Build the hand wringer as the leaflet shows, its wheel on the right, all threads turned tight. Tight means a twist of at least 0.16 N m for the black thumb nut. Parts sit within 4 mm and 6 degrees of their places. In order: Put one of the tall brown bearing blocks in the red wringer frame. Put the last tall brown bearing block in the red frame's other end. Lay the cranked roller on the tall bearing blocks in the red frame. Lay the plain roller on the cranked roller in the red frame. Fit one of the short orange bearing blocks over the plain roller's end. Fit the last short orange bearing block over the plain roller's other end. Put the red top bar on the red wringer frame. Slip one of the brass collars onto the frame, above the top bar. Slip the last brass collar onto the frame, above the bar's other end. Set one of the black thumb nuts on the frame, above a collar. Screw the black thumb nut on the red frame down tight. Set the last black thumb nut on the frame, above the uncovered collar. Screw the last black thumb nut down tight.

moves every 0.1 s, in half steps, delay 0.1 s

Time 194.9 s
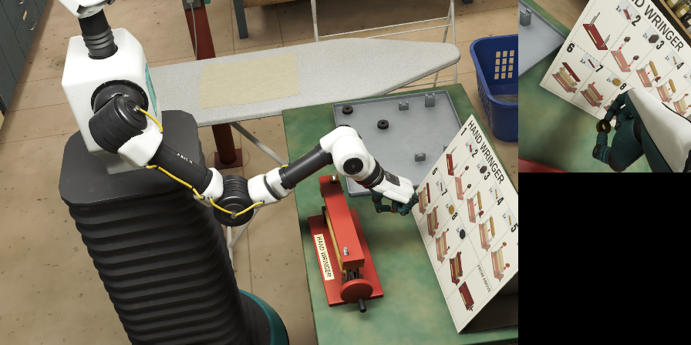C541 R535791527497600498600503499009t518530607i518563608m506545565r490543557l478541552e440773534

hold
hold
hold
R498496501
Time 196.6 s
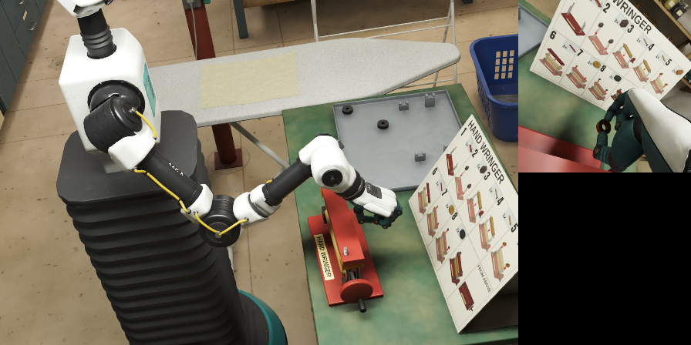C541 R523781512497600502600503497009t517530607i518563608m506545565r490543557l478541552e433774518

R427440433498512497500
R433456439498512497500
R443476449498510497500
R461500466497508499500
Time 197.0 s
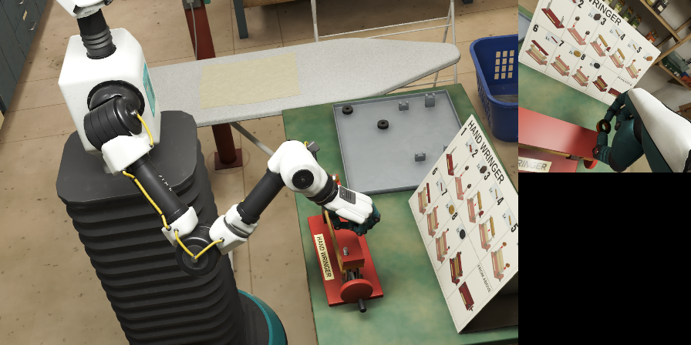C541 R508770497500600501599500489009t517530607i518563608m506545565r490543557l478541552e419770490

R479514483
R493514497
hold
hold
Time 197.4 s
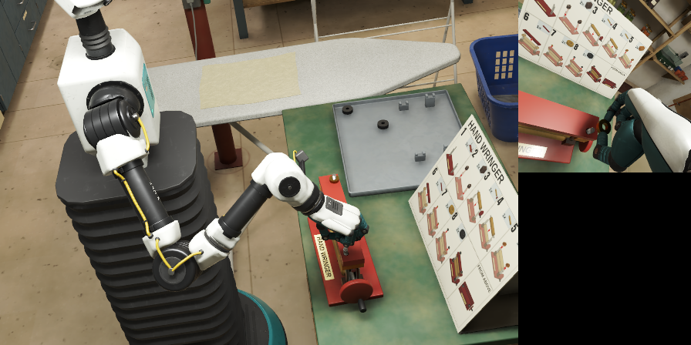C541 R503772494500600500599500486009t517530607i518563608m506545565r490543557l478541552e414768485

hold
hold
R498500501
R499504503
R499508503
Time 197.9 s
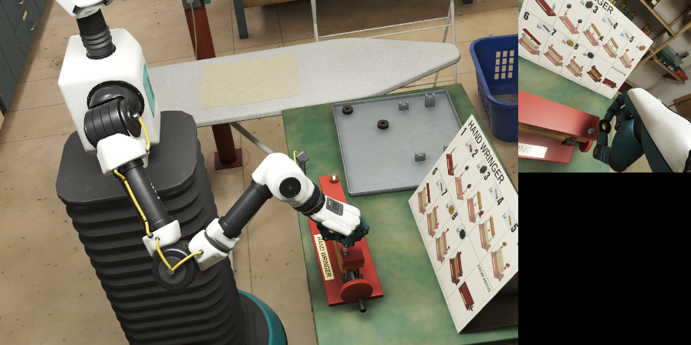C541 R504773494500600500599500486009t517530607i518563608m506545565r490543557l478541552e413769485

R501510504
R499510503
R499510503
R499508503
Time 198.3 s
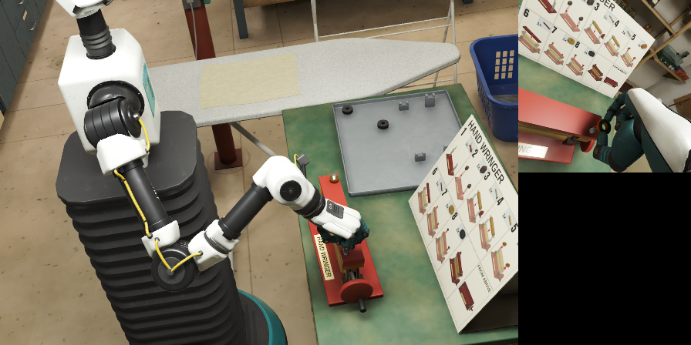C541 R504775494500600500599500486009t517530607i518563608m506545565r490543557l478541552e412770486

R499508503502500499500
R499508503
R501510502
R501510502
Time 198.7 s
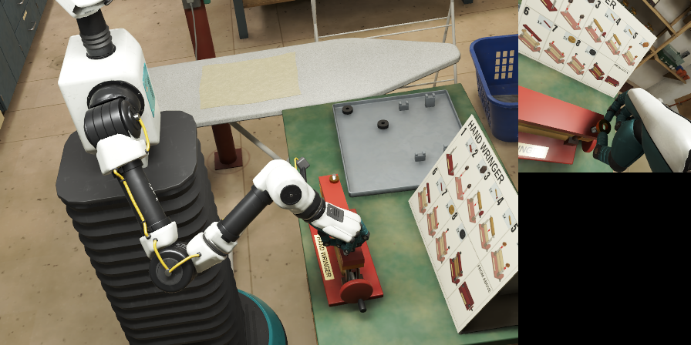C541 R504777494500600500599500486009t517530607i518563608m506545565r490543557l478541552e411770485

R499510503
R499508503
R499508503
R499510503
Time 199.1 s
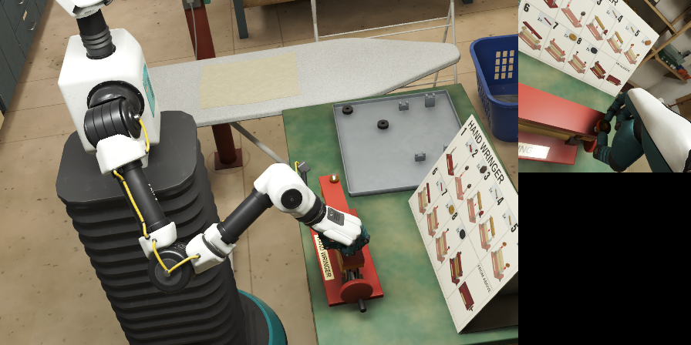C541 R504780494500600501599500486009t517530607i518563608m506545565r490543557l478541552e410771486

R499510503
R499510503
R499508503
R499508503
